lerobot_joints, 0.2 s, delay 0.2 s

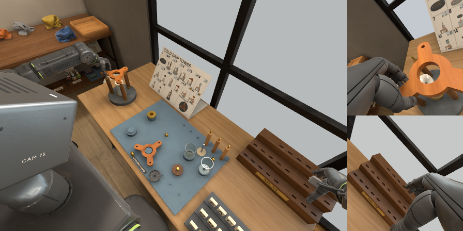R joints 127 80 -114 98 -94 66 -162, 519 -441 335, 0 0 -100, 100 0 0, 81, tips 13 -10 103, 18 89 104, 3 90 105, -11 90 102, -24 88 86. L joints 91 92 -90 94 70 -59 39, 478 564 243, 1 -4 -100, -87 -50 1, 25, tips 13 -21 105, 17 -59 106, 3 -58 105, -10 -56 102, -23 -54 92. Torso joints 756. Base. Camera 141 -205 820, 48 39 -78, 66 -75 3
{"right_j1.pos": 126.7, "right_j2.pos": 80.5, "right_j3.pos": -114.2, "right_j4.pos": 97.8, "right_j5.pos": -93.6, "right_j6.pos": 65.8, "right_j7.pos": -161.9, "right_grip.pos": 100, "right_thumb_x.pos": 12.6, "right_thumb_y.pos": -10.4, "right_thumb_z.pos": 103.3, "right_index_x.pos": 17.7, "right_index_y.pos": 89.0, "right_index_z.pos": 104.3, "right_middle_x.pos": 3.3, "right_middle_y.pos": 89.6, "right_middle_z.pos": 105.3, "right_ring_x.pos": -10.5, "right_ring_y.pos": 89.9, "right_ring_z.pos": 102.2, "right_little_x.pos": -23.7, "right_little_y.pos": 87.8, "right_little_z.pos": 85.8, "left_j1.pos": 91.2, "left_j2.pos": 91.6, "left_j3.pos": -90.4, "left_j4.pos": 94.2, "left_j5.pos": 70.0, "left_j6.pos": -59.5, "left_j7.pos": 38.9, "left_grip.pos": 31, "left_thumb_x.pos": 12.9, "left_thumb_y.pos": -21.2, "left_thumb_z.pos": 104.6, "left_index_x.pos": 17.0, "left_index_y.pos": -58.6, "left_index_z.pos": 105.5, "left_middle_x.pos": 3.0, "left_middle_y.pos": -58.1, "left_middle_z.pos": 104.7, "left_ring_x.pos": -10.5, "left_ring_y.pos": -56.0, "left_ring_z.pos": 102.0, "left_little_x.pos": -23.0, "left_little_y.pos": -54.2, "left_little_z.pos": 91.9, "t1.pos": 756.0, "forward.pos": 0.0, "left.pos": 0.0, "turn_left.pos": 0.0}

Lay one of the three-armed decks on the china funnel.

{"right_j1.pos": 126.8, "right_j2.pos": 80.6, "right_j3.pos": -114.1, "right_j4.pos": 97.9, "right_j5.pos": -93.6, "right_j6.pos": 65.9, "right_j7.pos": -161.9, "right_grip.pos": 100, "right_thumb_x.pos": 12.5, "right_thumb_y.pos": -10.3, "right_thumb_z.pos": 103.3, "right_index_x.pos": 17.8, "right_index_y.pos": 89.0, "right_index_z.pos": 104.3, "right_middle_x.pos": 3.3, "right_middle_y.pos": 89.6, "right_middle_z.pos": 105.3, "right_ring_x.pos": -10.6, "right_ring_y.pos": 89.9, "right_ring_z.pos": 102.2, "right_little_x.pos": -23.7, "right_little_y.pos": 87.8, "right_little_z.pos": 85.8, "left_j1.pos": 87.3, "left_j2.pos": 84.9, "left_j3.pos": -91.2, "left_j4.pos": 77.3, "left_j5.pos": 73.8, "left_j6.pos": -52.4, "left_j7.pos": 32.5, "left_grip.pos": 12, "left_thumb_x.pos": 13.4, "left_thumb_y.pos": -45.1, "left_thumb_z.pos": 96.6, "left_index_x.pos": 16.8, "left_index_y.pos": -44.5, "left_index_z.pos": 101.6, "left_middle_x.pos": 3.3, "left_middle_y.pos": -53.5, "left_middle_z.pos": 103.4, "left_ring_x.pos": -9.9, "left_ring_y.pos": -52.3, "left_ring_z.pos": 101.0, "left_little_x.pos": -22.9, "left_little_y.pos": -54.1, "left_little_z.pos": 91.9, "t1.pos": 756.0, "forward.pos": 0.0, "left.pos": -0.2, "turn_left.pos": 0.0}
